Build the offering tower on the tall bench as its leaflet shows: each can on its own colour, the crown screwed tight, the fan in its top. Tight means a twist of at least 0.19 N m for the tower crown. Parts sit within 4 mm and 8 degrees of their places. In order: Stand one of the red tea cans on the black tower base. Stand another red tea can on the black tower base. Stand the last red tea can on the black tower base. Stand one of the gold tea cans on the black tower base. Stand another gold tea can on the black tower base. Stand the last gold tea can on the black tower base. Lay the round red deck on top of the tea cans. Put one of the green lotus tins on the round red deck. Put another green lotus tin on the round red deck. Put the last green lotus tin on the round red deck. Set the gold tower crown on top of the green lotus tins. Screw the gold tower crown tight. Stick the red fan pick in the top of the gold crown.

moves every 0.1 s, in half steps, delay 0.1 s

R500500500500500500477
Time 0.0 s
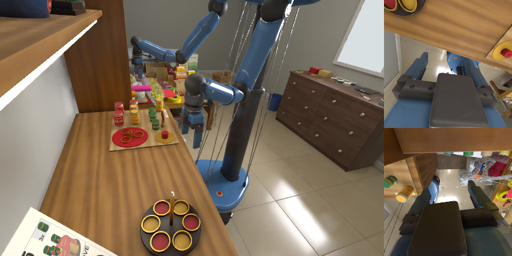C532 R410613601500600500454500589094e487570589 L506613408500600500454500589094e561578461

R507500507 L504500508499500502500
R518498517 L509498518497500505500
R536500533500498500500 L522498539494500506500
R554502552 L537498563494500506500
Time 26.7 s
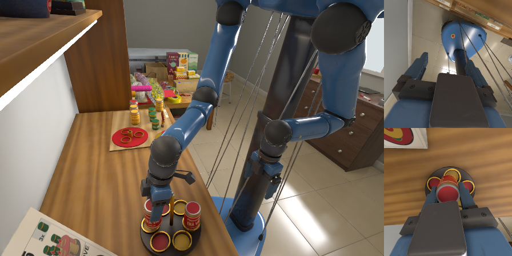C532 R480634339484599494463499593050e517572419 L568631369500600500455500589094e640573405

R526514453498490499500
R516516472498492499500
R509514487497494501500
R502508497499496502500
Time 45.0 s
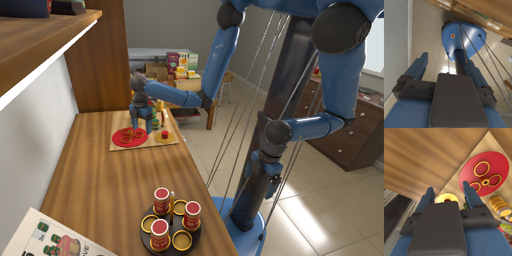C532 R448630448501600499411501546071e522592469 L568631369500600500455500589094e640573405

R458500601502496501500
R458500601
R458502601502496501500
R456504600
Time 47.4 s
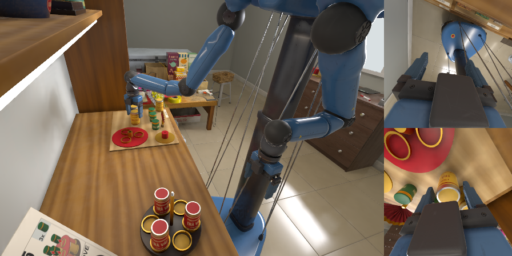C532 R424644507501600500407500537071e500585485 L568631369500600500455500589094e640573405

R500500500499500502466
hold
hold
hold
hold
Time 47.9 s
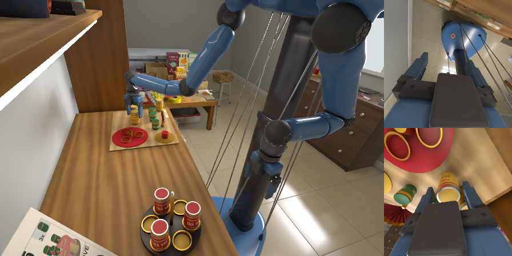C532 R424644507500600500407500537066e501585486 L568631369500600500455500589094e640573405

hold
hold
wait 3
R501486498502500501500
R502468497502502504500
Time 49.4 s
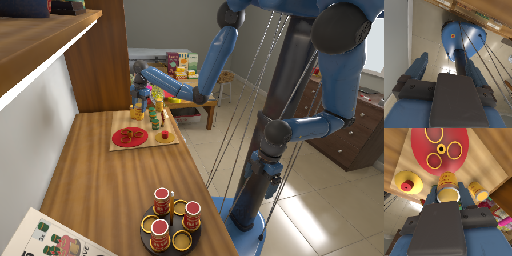C532 R437623487489599502411489544049e518592477 L569631369500600500455500589094e640573405

R554478406494504506500
R556480403494506506500
R558482404492506505500
R560486405491506503500
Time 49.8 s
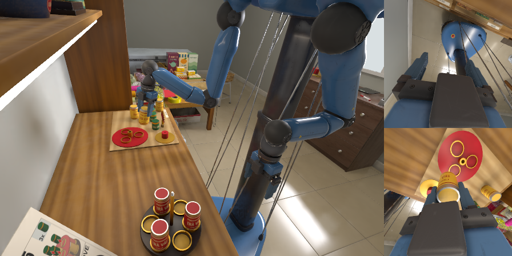C532 R449618466484599499414486548049e531594474 L568631369500600500455500589094e640573405

R560488405489504502500
R560488405489504502500
R562488405490506501500
R564490406489506498500
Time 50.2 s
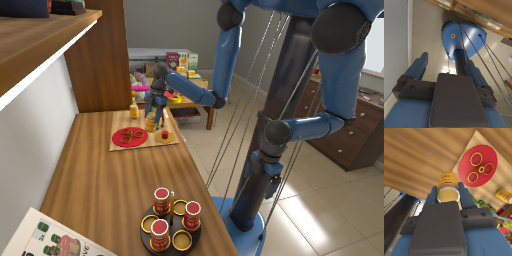C532 R462615446481598494416487553049e540594475 L568631369500600500455500589094e640573405

R564492406488504497500
R564492406489504495500
R566492407490504493500
R567492405490504493500
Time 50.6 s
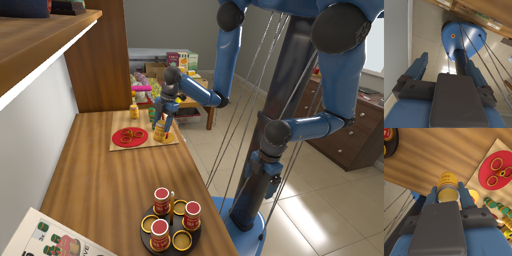C532 R476613425482598487418492557049e541594477 L568631369500600500455500589094e640573405

R565494404491504492500
R562496405494504491500
R561496403495506490500
R559496402495506490500
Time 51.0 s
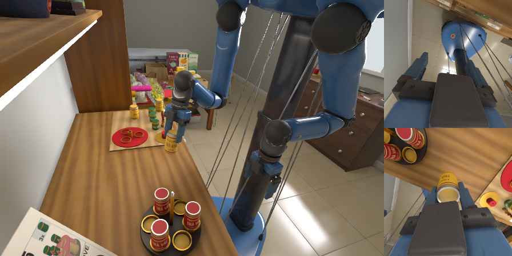C532 R490612405486598483420500560049e537594472 L568631369500600500455500589094e640573405

R552494398497504491500
R546496396498504492500
R542496396500506493500
R537496393502506494500
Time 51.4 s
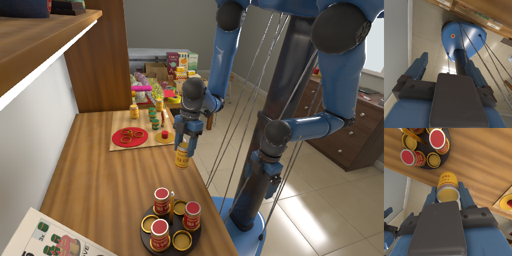C532 R501612383492598482423506563049e533593459 L568631369500600500455500589094e640573405

R524496389503506495500
R510498390503506495500
R504498388503506495500
R500498390502506497500
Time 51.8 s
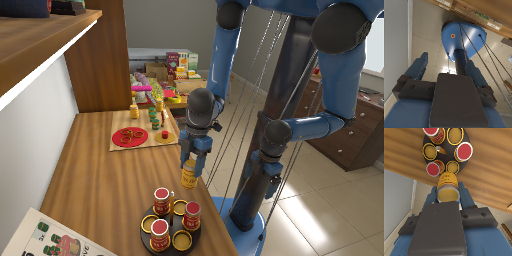C532 R507611360495599485426507567049e529586439 L569631369500600500455500589094e640573405

R494502396504506498500
R487510406507506497500
R483530427507506497500
R485552447506506499500
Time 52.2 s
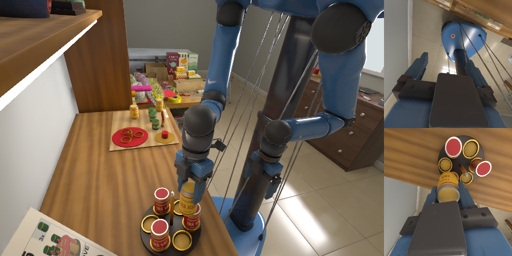C532 R505613338497599490429505571049e525574419 L568631369500600500455500589094e640573405

R490572472506506499500
R497582491507506497500
R497574501507506497500
R499556502506504499500
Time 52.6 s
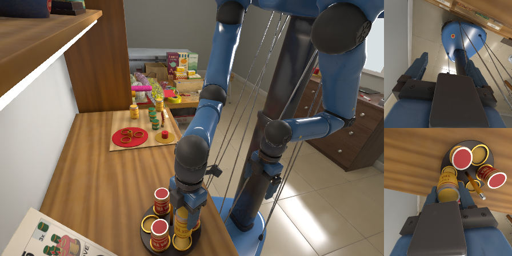C532 R503628330499600496433502574049e523566411 L568631369500600500455500589094e640573405

R500540500506504499500
R502528501504504498500
R501512503
R499502502
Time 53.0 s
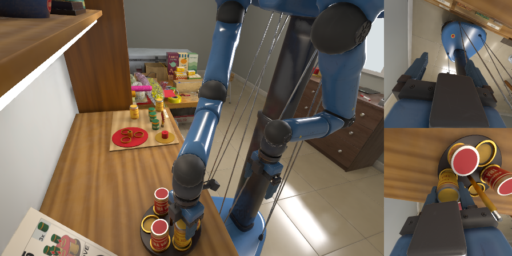C532 R503638331500600500435500576049e522561406 L568631369500600500455500589094e640573405

hold
hold
hold
R500502500
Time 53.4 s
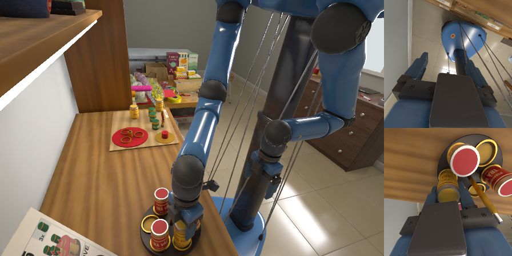C532 R503639331500600500435500576049e522561406 L568631369500600500455500589094e640573405

R502506501502500501500
R502508501
R500510500
R500510500
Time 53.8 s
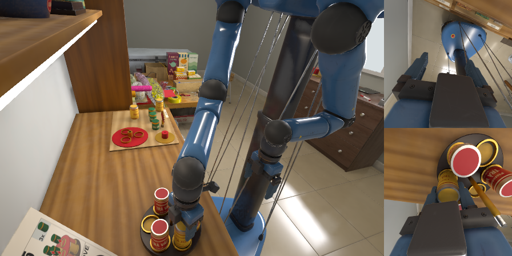C532 R503640331500600501435499576049e522560406 L568631369500600500455500589094e640573405

R500508500499500502514
R500506500499500502513
hold
hold
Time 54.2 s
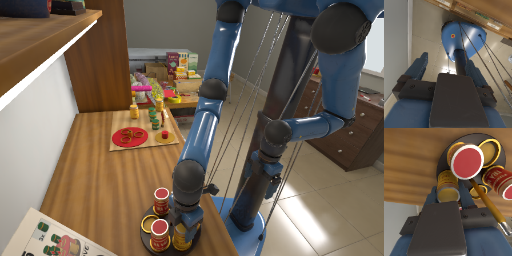C532 R503642331499600500435499576049e522559405 L568631369500600500455500589094e640573405

hold
hold
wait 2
R500484500
R500466500500500500509
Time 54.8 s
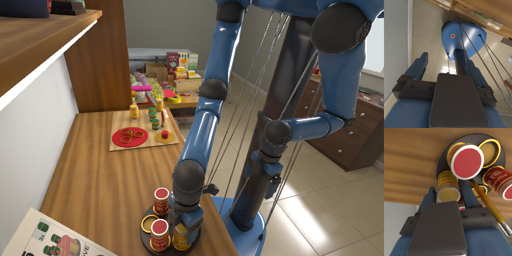C532 R503642331499600500435499576062e522559405 L568631369500600500455500589094e640573405

R500442500498500499500
R502420501497500501500
R500406500494500501500
R499406502494500501500
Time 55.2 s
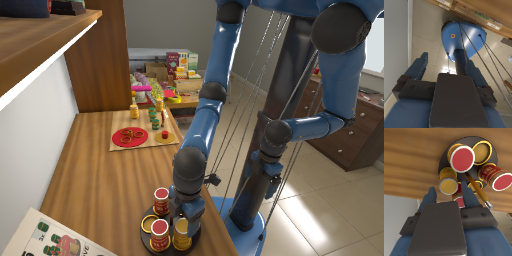C532 R503630331499600499435500576069e523564409 L568631369500600500455500589094e640573405

R486422517494500501500
R473444535493500503500
R456466560493500503500
R446480579493500503500
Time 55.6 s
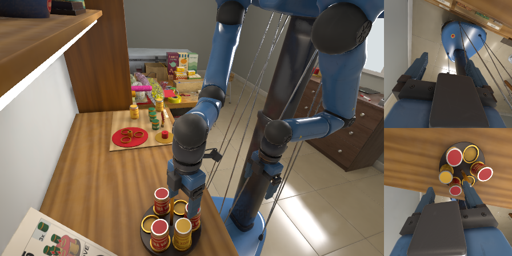C532 R500613335497600493435504576071e522569414 L569631369500600500455500589094e640573405

R441490590495500504500
R442496596495500504500
R445500595497500505500
R448502598497500505500
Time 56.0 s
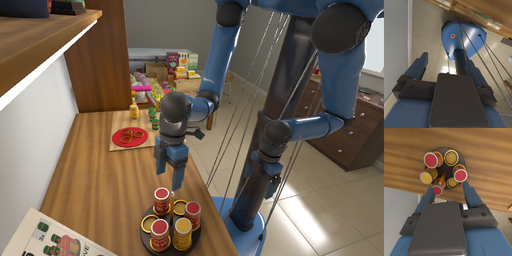C532 R488610353495599488435506576071e520580429 L568631369500600500455500589094e640573405

R448502598498500506500
R448502598498500506500
R449502600498500506500
R452502603501500506500
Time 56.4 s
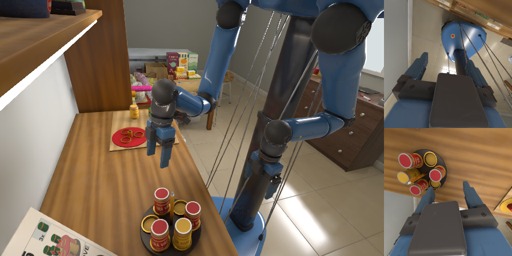C532 R477610375491598485435505576071e520587445 L569631369500600500455500589094e640573405

R453502601503500507500
R453504601503502507500
R453504601503502507500
R453502601503500507500
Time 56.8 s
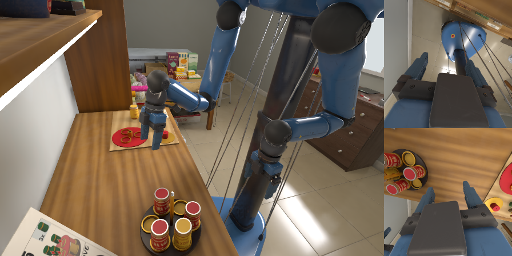C532 R466610397486598485435502576071e522591457 L568631369500600500455500589094e640573405

R453502601506500506500
R454504604507502504500
R454506604507502504500
R455506602508500503500
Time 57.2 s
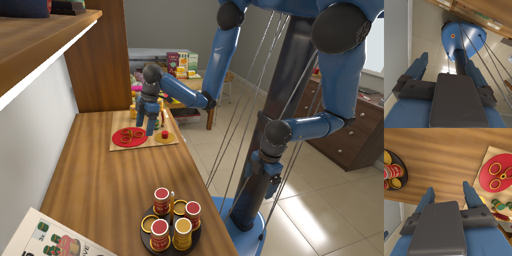C532 R456611420482598488435498576071e525592465 L569631369500600500455500589094e640573405

R455506602508500503500
R454506604508502503500
R454506604509502501500
R454506604510500499500
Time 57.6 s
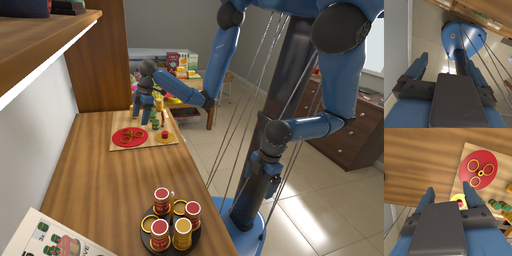C532 R447612442481598492435493576071e524593470 L568631369500600500455500589094e640573405

R456508605508500498500
R456510605508500498500
R456510605507502497500
R457510603508502495500
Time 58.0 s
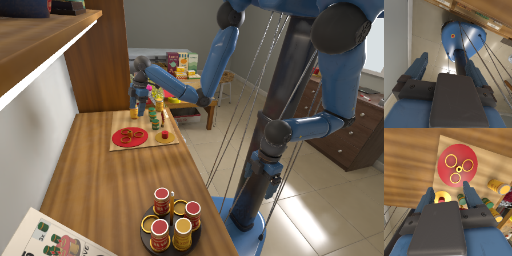C532 R437613465482598498435490575071e519592473 L568631369500600500455500589094e640573405

R458512604506500494500
R460514605504500493500
R463516605504500493500
R463518605504500493500
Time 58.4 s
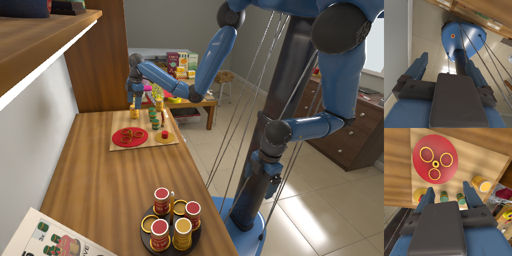C532 R429616488487599501435491575071e510589478 L568631369500600500455500589094e640573405

R466520604502500494500
R468524601502500494500
R472532594502500494500
R477538583500500493500
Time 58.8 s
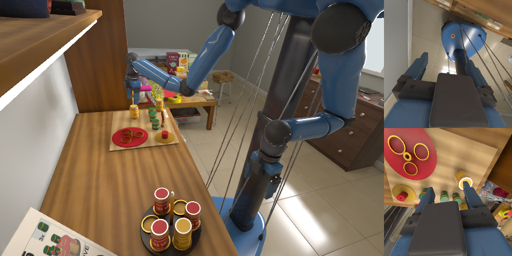C532 R421621510492600502434493575071e500584487 L568631369500600500455500589094e640573405

R485540559500500493500
R491540535499500494500
R497534515499500494500
R499526504499500494500
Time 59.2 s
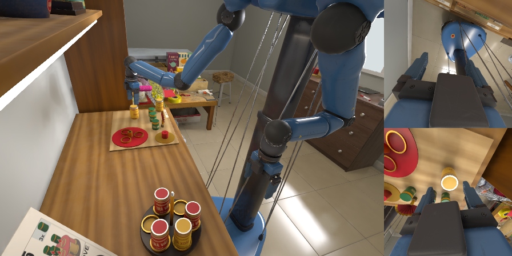C532 R418630524497600501434498575071e493580493 L568631369500600500455500589094e640573405

R500514500
hold
hold
R500514500
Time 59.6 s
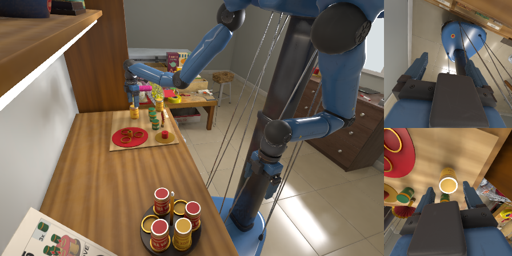C532 R418633524500600500434500575071e492579494 L568631369500600500455500589094e640573405

R499530502
R500540500
R500542500
R500534500
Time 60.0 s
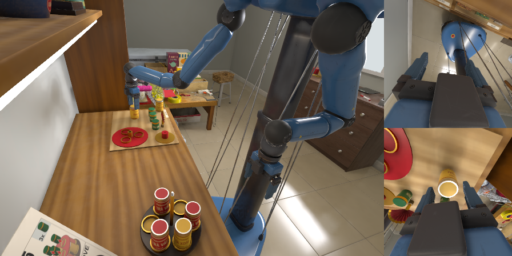C532 R418639524500600500434500575071e492579494 L568631369500600500455500589094e640573405

R500520500
R500508500
hold
hold
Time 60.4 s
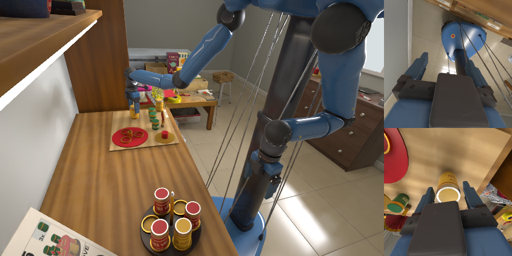C532 R418644524500600500434500575071e492578494 L568631369500600500455500589094e640573405

R500498500500500500466
R500500500
hold
hold
hold
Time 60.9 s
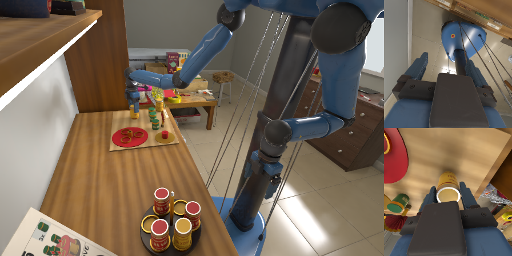C532 R418644524500600500434500575050e492578494 L568631369500600500455500589094e640573405

hold
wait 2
R502488497
R507476490500498500500
R522474467500492500500
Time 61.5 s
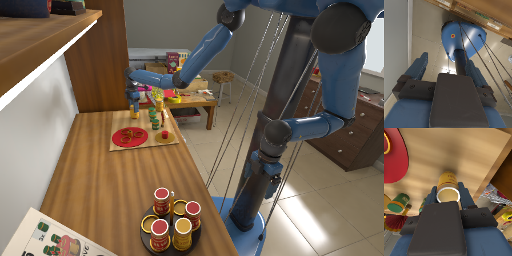C532 R418643524500600500434500575049e492579494 L568631369500600500455500589094e640573405

R538476441500488500500
R548482419500488500500
R550486406500488500500
R547492399500488500500
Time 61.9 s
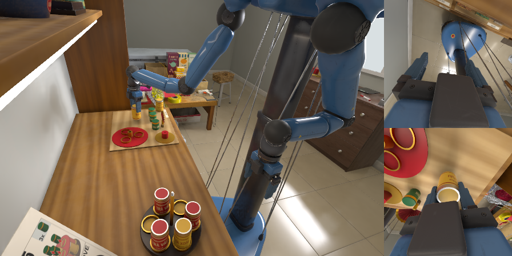C532 R425638513499600500429499570049e501585487 L568631369500600500455500589094e640573405

R541494398498488499500
R535494396498488499500
R528494394498488499500
R523496391498488499500
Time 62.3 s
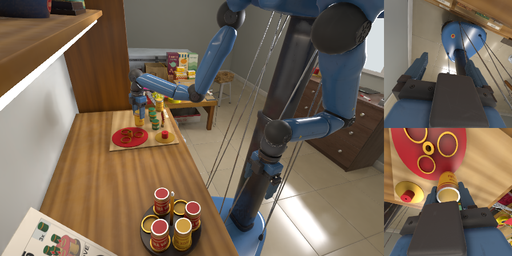C532 R434637490499600501423499563049e513590478 L568631369500600500455500589094e640573405

R519496391500488500500
R516496388500488500500
R513496389498488499500
R507498390498488499500
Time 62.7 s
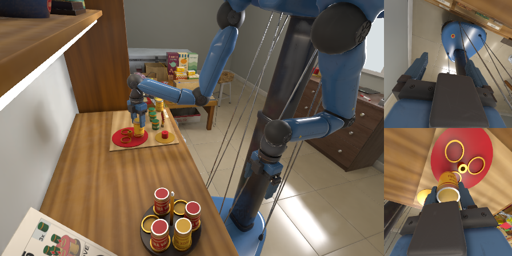C532 R439636466500600501417499556049e517591473 L568631369500600500455500589094e640573405

R503498390500488500500
R501496388500488500500
R501496388497488501500
R499498387497488501500
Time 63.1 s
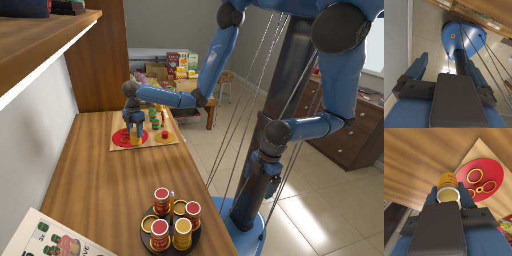C532 R440636442500600501412499548049e515590466 L568631369500600500455500589094e640573405

R501498388498488499500
R501496388500488500500
R504496388499488502500
R507498387497488501500
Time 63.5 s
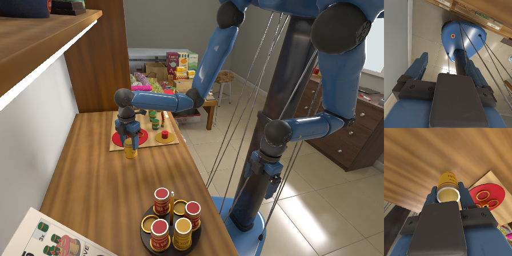C532 R440636418500600501408500540049e509587457 L568631369500600500455500589094e640573405

R510498390498488499500
R514496390500488500500
R519496391500488500500
R525498392499488502500
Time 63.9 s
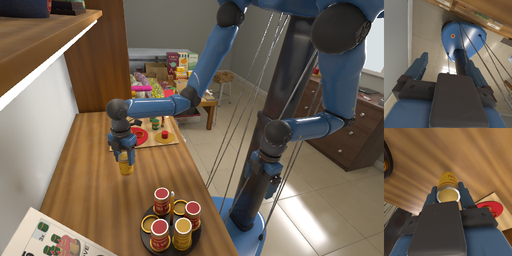C532 R443636393500600501405500531049e504581444 L568631369500600500455500589094e640573405

R533498395497488501500
R544498400498488499500
R552496405500488500500
R562498412500488500500
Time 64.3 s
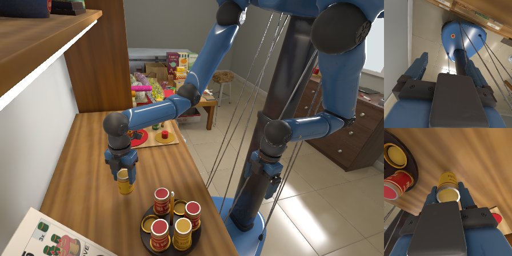C532 R450636370500600501402500522049e502574431 L568631369500600500455500589094e640573405

R569500416497488501500
R573500428497488501500
R574500441500488500500
R563502455500488500500
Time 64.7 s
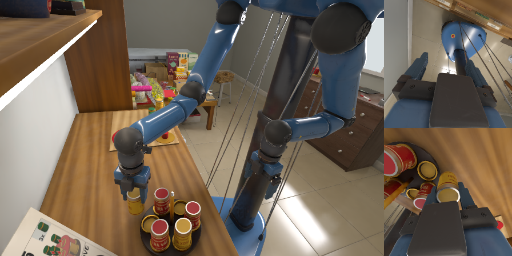C532 R465636352499600500401499513049e506568420 L568631369500600500455500589094e640573405

R547504468500490500500
R528508483498492499500
R515510491498494499500
R508508498500496500500
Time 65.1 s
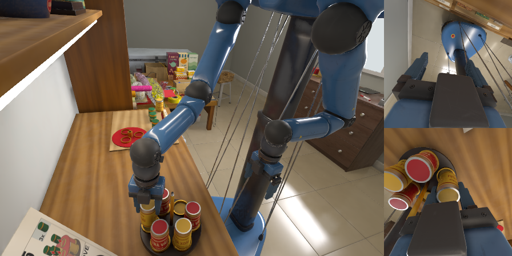C532 R476637344499600500400499505049e510566415 L569631369500600500455500589094e640573405

hold
R500498500
hold
hold
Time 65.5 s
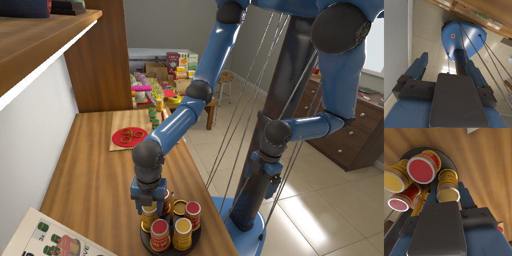C532 R477639344499600500400499504049e511565415 L568631369500600500455500589094e640573405

R500502500
R499506502
R499508502
R500510500
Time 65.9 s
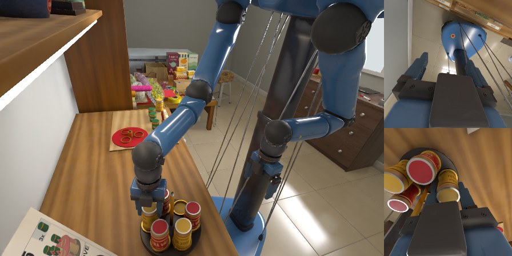C532 R476639343499600500400499504049e510565414 L568631369500600500455500589094e640573405

R500510500
R502510501501500498514
R500506500500500500513
hold
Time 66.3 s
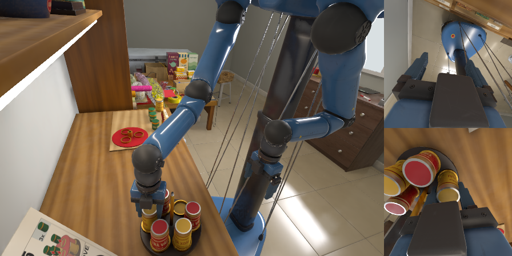C532 R477642344500600501400500504049e510564413 L568631369500600500455500589094e640573405

hold
hold
hold
hold
hold
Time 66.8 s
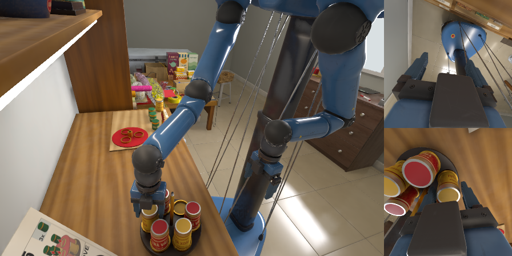C532 R476642343499600500400499504062e510564413 L568631369500600500455500589094e640573405

R502486501
R501470503
R499456509500504500500
R499450523501508498509
